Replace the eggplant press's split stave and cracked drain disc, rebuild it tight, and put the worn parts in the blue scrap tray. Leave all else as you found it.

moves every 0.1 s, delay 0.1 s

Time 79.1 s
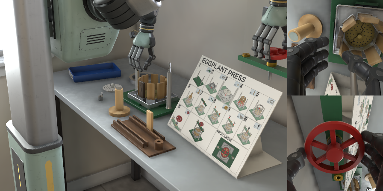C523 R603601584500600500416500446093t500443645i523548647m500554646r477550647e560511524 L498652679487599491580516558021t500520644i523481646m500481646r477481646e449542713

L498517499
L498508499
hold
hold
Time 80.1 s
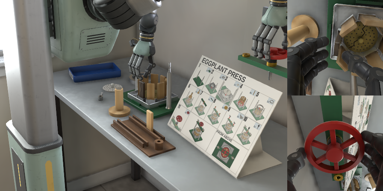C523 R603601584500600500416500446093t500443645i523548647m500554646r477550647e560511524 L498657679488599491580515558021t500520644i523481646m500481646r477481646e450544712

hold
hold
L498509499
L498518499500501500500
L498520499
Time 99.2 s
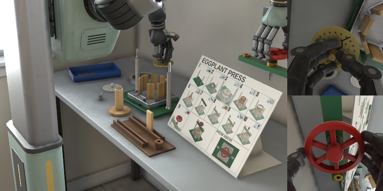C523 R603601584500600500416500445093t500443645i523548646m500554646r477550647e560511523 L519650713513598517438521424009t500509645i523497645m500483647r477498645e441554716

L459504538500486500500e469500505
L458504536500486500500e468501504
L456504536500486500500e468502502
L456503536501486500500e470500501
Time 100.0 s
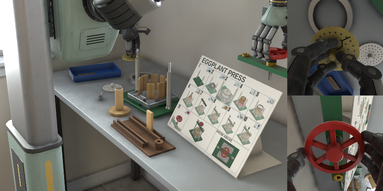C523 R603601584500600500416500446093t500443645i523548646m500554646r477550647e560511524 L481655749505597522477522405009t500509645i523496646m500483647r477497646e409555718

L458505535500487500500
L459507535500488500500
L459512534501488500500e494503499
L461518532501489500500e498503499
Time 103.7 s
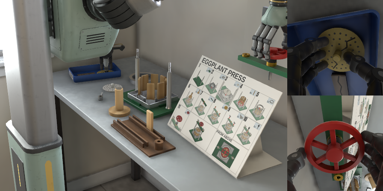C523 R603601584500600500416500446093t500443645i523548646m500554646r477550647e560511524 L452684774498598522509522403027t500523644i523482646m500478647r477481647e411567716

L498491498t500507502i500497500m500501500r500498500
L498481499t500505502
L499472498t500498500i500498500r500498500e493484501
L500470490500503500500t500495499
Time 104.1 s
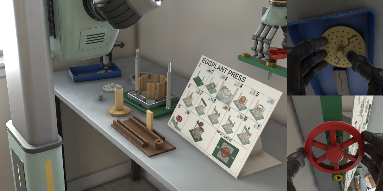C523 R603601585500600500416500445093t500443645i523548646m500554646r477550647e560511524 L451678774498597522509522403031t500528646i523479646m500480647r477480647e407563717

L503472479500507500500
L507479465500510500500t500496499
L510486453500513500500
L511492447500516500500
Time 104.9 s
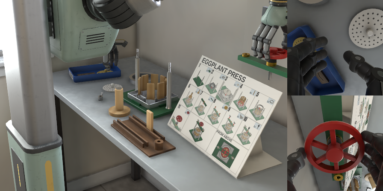C523 R603601584500600500416500446093t500443645i523548646m500554646r477550647e560511524 L461668736507597522471523407026t500523645i523479646m500479647r477479647e392558714

L507515463499510500500
L505518477499507500500e513504504
L501516490
L500509498
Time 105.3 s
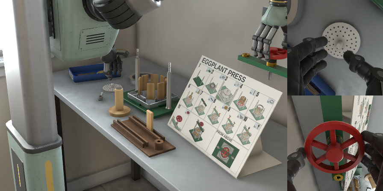C523 R603601584500600500416500446093t500443645i523548646m500554646r477550647e560511524 L463675725508597521461522411026t500523645i523479646m500479647r477479647e396560715

hold
hold
hold
hold
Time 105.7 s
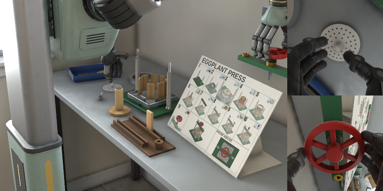C523 R603601584500600500416500446093t500443645i523548646m500554646r477550647e560511524 L463676725508598520461522411026t500523645i523479646m500479647r477479647e396561715

L499499499500501500500
L498502500
L497510500
L497516500
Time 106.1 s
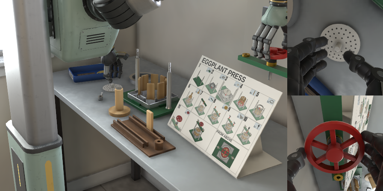C523 R603601584500600500416500446093t500443645i523548646m500554646r477550647e560511524 L463677725509598520460522411026t500523645i523479646m500479647r477479647e396561715

L498517499
L499514499t500498500i500502500m500503500r500503500
L499510499t500496500i500504500m500505500r500505500
L498506499t500496500i500504500m500505500r500505500
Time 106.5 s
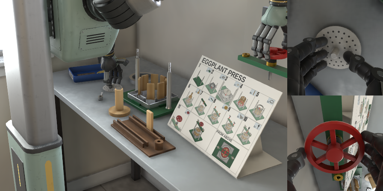C523 R603601584500600500416500446093t500443645i523548646m500554646r477550647e560511524 L462685725508598520460522411022t500522645i523481646m500482647r477481647e399564715

L499502499t500496500i500504500m500505500r500505500
Lt500496501i500504500m500501500r500505500
Li500504500r500505500
Lt500496500i500505500r500505500
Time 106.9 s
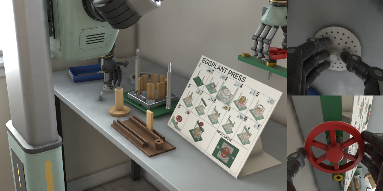C523 R603601584500600500416500446093t500443645i523548646m500554646r477550647e560511524 L463685725509598520460522411016t500517645i523485646m500483647r477487647e399564715

Lt500495500i500505500r500505500
Lt500495500i500505500r500505500
Lt500496500i500505500r500505500
Lt500501500i500505500r500505499
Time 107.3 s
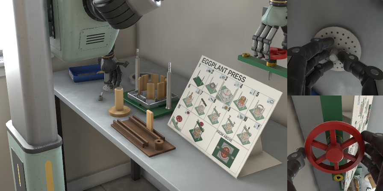C523 R603601584500600500416500446093t500443645i523548646m500554646r477550647e560511524 L463686725509598520460522411012t500512645i523490647m500483647r477492647e400564715

Li500505500r500503500
Lt500496498i500501499m500504499r500502499
Lt500489496i500503498m500507498r500504498
Lt500484493i500505497m500510497r500506497
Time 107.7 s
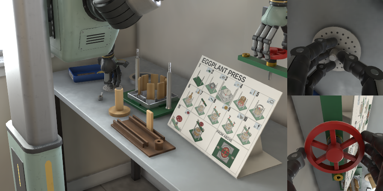C523 R603601584500600500416500446093t500443645i523548646m500554646r477550647e560511524 L462686725508598520460522411010t500511644i523495646m500483647r477497646e400564715

Lm500510496
Lm500512495r500504498
Lt500490495m500514495
hold
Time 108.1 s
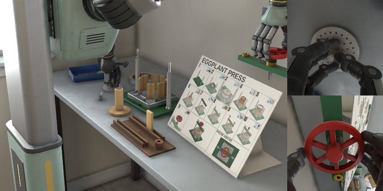C523 R603601584500600500416500446093t500443645i523548646m500554646r477550647e560511524 L462686725509598520460522411008t500507643i523499644m500481647r477502643e399564715

hold
L500499499
hold
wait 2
L498494499
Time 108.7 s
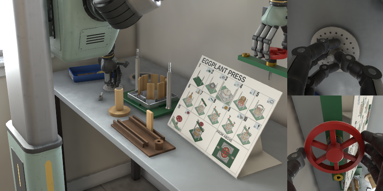C523 R603601584500600500416500446093t500443645i523548646m500554646r477550647e560511524 L463686725509598520460522411008t500507643i523499644m500481647r477502643e400564715

L498489499
L499486499
L499484500
L499489500
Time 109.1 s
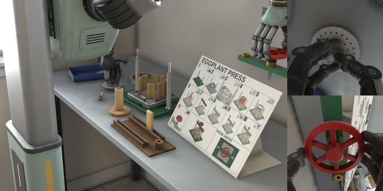C523 R603601584500600500416500446093t500443645i523548646m500554646r477550647e560511524 L463681725509598520460522411008t500507643i523499644m500481647r477502643e398563715

hold
hold
Rt500539496i500482497m500478500 L499486496500504500500
L499472491500508500500t500491496m500515495
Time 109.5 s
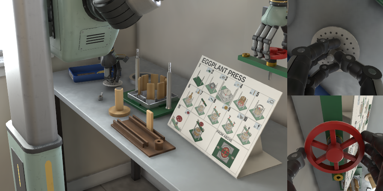C523 R603601584500600500416500446093t500443645i523548646m500554646r477550647e560511524 L463678725509598520458522412008t500507643i523499644m500481647r477502643e396561714

L499466479501514500500
L500465465501519500500
L501471454500521500500
L503478450500522500500
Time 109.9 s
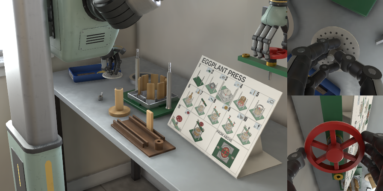C523 R602601584500600500416500446093t500443645i523548645m500554646r477550647e560511524 L463665714514597518440523423008t500507643i523499644m500481647r477502643e389558713

L506484449500520500500
L512486450500516500500e524499509
L522485456500509500500
L532484465500503501500
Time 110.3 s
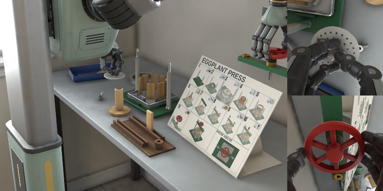C523 R602601584500600500416500446093t500443645i523548645m500554646r477550647e560511524 L470657690519597514421523443008t500507643i523499644m500481647r477502643e397557715

L542485477
L550485488
L552486496
L551489500m500516494
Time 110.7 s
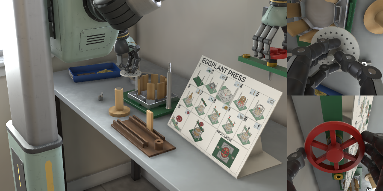C523 R603601584500600500416500446093t500443645i523548645m500554646r477550647e560511524 L488652684517598514421522443008t500507643i523499644m500481647r477502643e418557718

L546496502e543496496
L538504502e535500495
L523511501e523505496
L509514500500500499500e510508498
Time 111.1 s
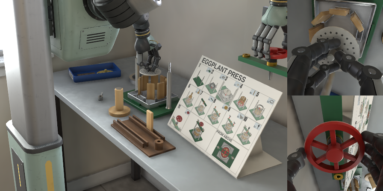C523 R603601584500600500416500446093t500443645i523548645m500554646r477550647e560511523 L507653685517598514421522443008t500507643i523499644m500482647r477502643e439556716

L502508500
hold
L497500500
Lt500492497
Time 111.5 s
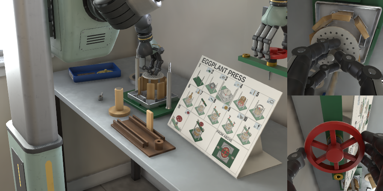C523 R603601584500600500416500446093t500443645i523548645m500554646r477550647e560511523 L508655685518597514421522443008t500507643i523499644m500482647r477502643e440558716

hold
hold
hold
hold
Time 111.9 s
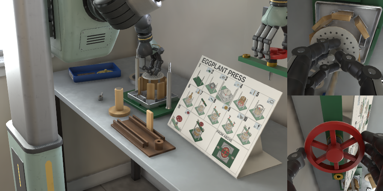C523 R603601584500600500416500446093t500443645i523548645m500554646r477550647e560511524 L508655685518597514421522443008t500508644i523499644m500482647r477502643e440558716

L497510498
L497523497
L498530498
L499531500
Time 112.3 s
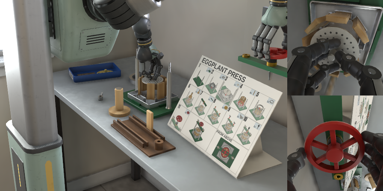C523 R603601584500600500416500446093t500443645i523548645m500554646r477550647e560511523 L508664684517598514421522443008t500508644i523499644m500482647r477502643e441562715

L499531500
L498529499e504514497
L498522499e506510496
L499515500
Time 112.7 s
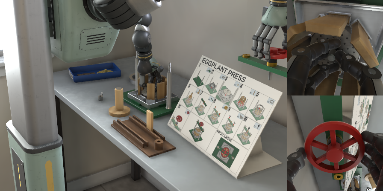C523 R603601584500600500416500446093t500443645i523548645m500554646r477550647e560511523 L508676684517598514421522443008t500508644i523499644m500482647r477502643e442569714

L498512500
L498509499
L499505500
hold
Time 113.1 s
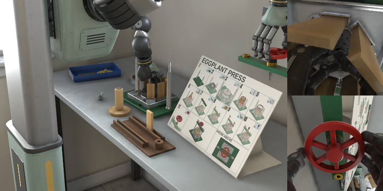C523 R603601584500600500416500446093t500443645i523548645m500554646r477550647e560511523 L508681684518597514421522443008t500508644i523499644m500482647r477502643e443571713

hold
hold
L499499500t500493497i500501500m500512496
L499498500t500498499m500504499
Lt500501500i500499500m500499500
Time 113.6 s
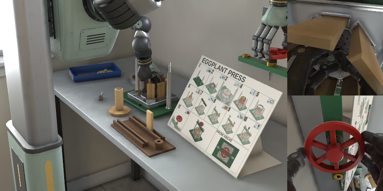C523 R603601584500600500416500446093t500443645i523548645m500554646r477550647e560511524 L508681685518597514421522443009t500508644i523500644m500482647r477502643e443571713

Lr500499500
L498499499t500501500i500498500r500498500
Lt500501500i500498500m500500499
Lt500503499i500496500m500498499r500496500
Lt500508500i500490502m500494500r500490502
L498499500t500508501i500489503m500495500r500486503
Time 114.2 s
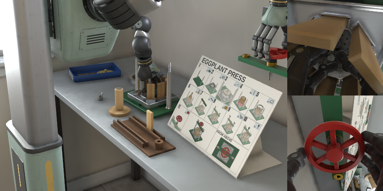C523 R603601584500600500416500446093t500443645i523548645m500554646r477550647e560511524 L508681684518597514421522443014t500511644i523496643m500479647r477499643e443571713

Li500490502m500498500r500487503
Lt500506501m500501500
Li500496501m500503500
Lt500506502m500503500r500498501
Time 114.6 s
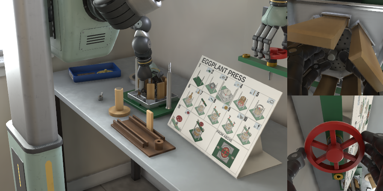C523 R603601584500600500416500446093t500443645i523548645m500554646r477550647e560511524 L508680684518597514421522443022t500515644i523486646m500476647r477486646e443571713

Lm500503500
L498497500t500506502m500503500r500499500
L497492499m500503500
L498484500m500503500
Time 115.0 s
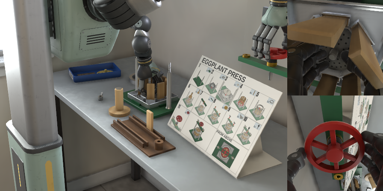C523 R603601584500600500416500446093t500443645i523548645m500554646r477550647e560511524 L507679684518597513421522443023t500521645i523484647m500480647r477484646e442570713

L499476500t500499500m500503500
L498465500t500497499m500503500
L498455499m500502500e498475505
L497452497500504500500t500501499i500496500m500497500r500496500
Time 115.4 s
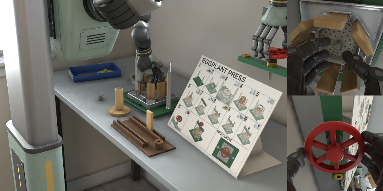C523 R603601584500600500416500446093t500443645i523548645m500554646r477550647e560511523 L507665684518597513421523443019t500520645i523484647m500483647r477484646e440563715

L496458494500511501500t500502500m500497500
L492469487500520501500
L488480478500528501500
L485489473500532501500
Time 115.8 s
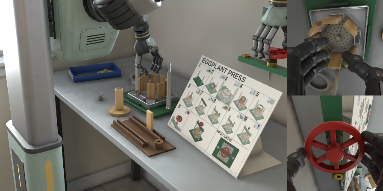C523 R603601584500600500416500446093t500443645i523548645m500554646r477550647e560511524 L506651680520598509411522461023t500521645i523481647m500481647r477480646e437557716

L485494471500534501500e496496501
L486497473500534501500e498495501
L487499474500533501500
L488500474500533501500
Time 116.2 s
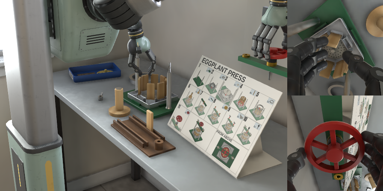C523 R603601584500600500416500446093t500443645i523548645m500554646r477550647e560511524 L499649667520598498403520516023t500521645i523480647m500480647r477480646e434555717

L490500474500533501500
L491499475500534501500
L493499475500534501500
Ri500481499 L494500474500533501500e519497497
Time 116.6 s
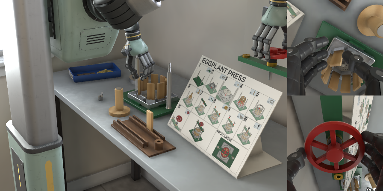C523 R603601584500600500416500446093t500443645i523548645m500554646r477550647e560511524 L496649657516598489420519556023t500521645i523480647m500480647r477480646e437555717

L496500475500533500500
L498500475501534500500
L499500474501534501500
L501500474501534501500
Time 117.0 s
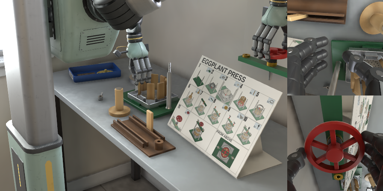C523 R603601584500600500416500446093t500443645i523548646m500554646r477550647e560511524 L495650646508598484457518589023t500521645i523480647m500480647r477480646e446555714

L503499474500533500500
L505499473500533500500e537495482
L506500473501533500500
L507500473501534500500
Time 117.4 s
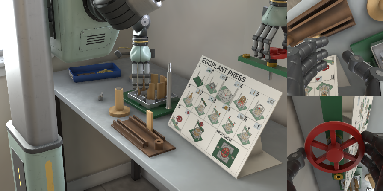C523 R603601584500600500416500446093t500443645i523548646m500554646r477550647e560511524 L497650634499598482506518598023t500521645i523480647m500480647r477480646e461554708

L508500473501534500500
L509501472501533499500
L509504471500533499500
L509508471500533500500
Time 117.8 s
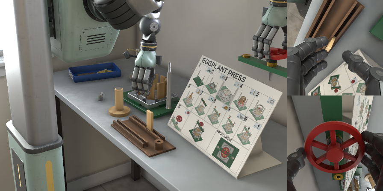C523 R603601584500600500416500446093t500443645i523548646m500554646r477550647e560511524 L501651622491599486553516583023t500521645i523480647m500480647r477480646e478553696

Re500500503 L508514473501531499500e532502463
L506517479501525499500
L502516490500515499500
L499511498499507499500
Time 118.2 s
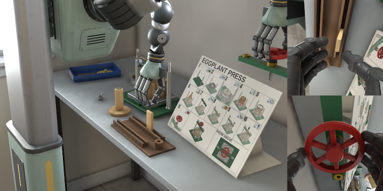C523 R603601584500600500416500446093t500443645i523548646m500554646r477550647e560511524 L505658611487599492583516553023t500521645i523480647m500480647r477480646e492555680

hold
L498500501
hold
hold
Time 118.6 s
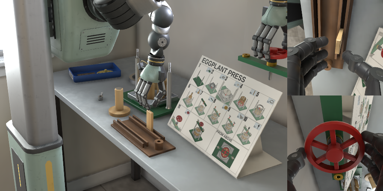C523 R603601584500600500416500445093t500443645i523548646m500554646r477550647e560511524 L505659612487599491584516551023t500521645i523480647m500480647r477480646e492556680

L498499500
hold
hold
L498508502
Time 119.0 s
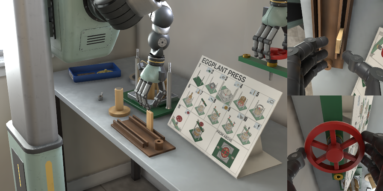C523 R603601584500600500416500446093t500443645i523548646m500554646r477550647e560511524 L505659612487599491584515552023t500521645i523480647m500480647r477480646e492556680

L498517503
L498519502
L498517501500500500500t500498500i500502500m500502500r500501500
L498513500t500495500i500505500m500505500r500504500
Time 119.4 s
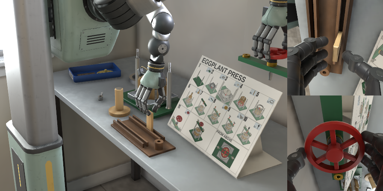C523 R603601584500600500416500446093t500443645i523548646m500554646r477550647e560511524 L505667613487599491584516552023t500521645i523480647m500481647r477480646e491561680

L498508500i500505500m500505500
Lt500495500i500505500m500505500r500505500
Lt500495500i500505500m500505500r500505500
Lt500495500i500505500m500505500r500505500
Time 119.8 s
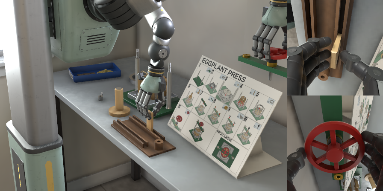C523 R603601584500600500416500446093t500443645i523548646m500554646r477550647e560511524 L505670612487599492584516552011t500515645i523486647m500487647r477486646e491563679

Lt500495500i500505500m500505500r500505500
Lt500495500i500506500m500506500r500505500
Lt500500499i500506500m500501500r500505500
Lt500501500i500505500r500505500
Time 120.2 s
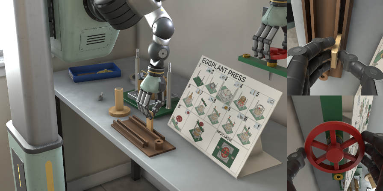C523 R603601584500600500416500446093t500443645i523548646m500554646r477550647e560511524 L505669612487599491584516552006t500513646i523493647m500489648r477491647e491563679

Lt500497499i500501500m500504499r500501500
Lt500493498i500501499m500506498r500500499
Lt500489496i500502498m500507498r500501499
Li500503498m500507497r500503498
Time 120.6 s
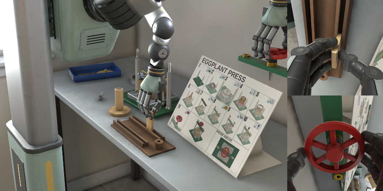C523 R603601584500600500416500446093t500443645i523548646m500554646r477550647e560511524 L505669612487599492584516552005t500512645i523496646m500489648r477491647e491563679

Lm500508497
L498497500r500504498
L498492500
L498488500t500491496m500509497
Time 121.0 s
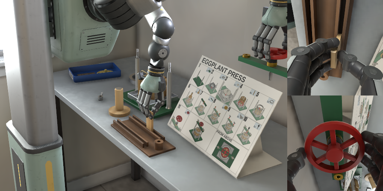C523 R603601584500600500416500446093t500443645i523548646m500554646r477550647e560511524 L505669612487599491584516552004t500511645i523497645m500489648r477492646e491563679

L498486500
L498485500t500490496
L498484500m500509496
L498487501
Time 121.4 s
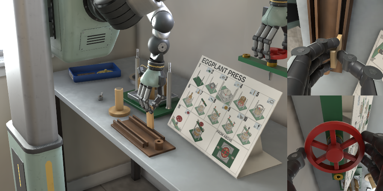C523 R603601584500600500416500446093t500443645i523548646m500554646r477550647e560511524 L505662612487599491584516552004t500510645i523497645m500489648r477492646e491558680

L498493501
hold
L498499500
hold
L498495503
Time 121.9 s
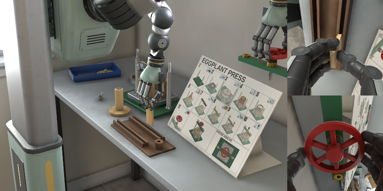C523 R603601584500600500416500446093t500443645i523548646m500554646r477550647e560511524 L505661613487599491584516552004t500510645i523497645m500488648r477492646e491557681

L496487509t500492496m500511496r500503499
L494484521500499500500e489484517
L492487535
L491493544500499500500
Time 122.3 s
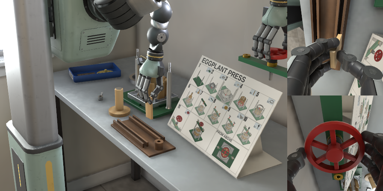C523 R603601584500600500416500446093t500443645i523548646m500554646r477550647e560511524 L504656619487599492584516552004t500510645i523497645m500489648r477492646e488553685

L490498549500498500500
L490500551500498500500
L490501550500498500500
L490501550
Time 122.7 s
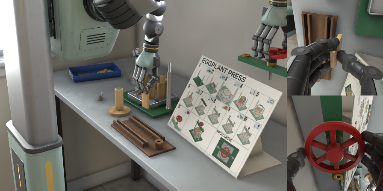C523 R603601584500600500416500445093t500443645i523548646m500554646r477550647e560511524 L501655640487599491582516554004t500510645i523497645m500489648r477492646e474550699

L490501550500498500500e466493521
L491501551
L491501549501499500500
L491501544501499500500
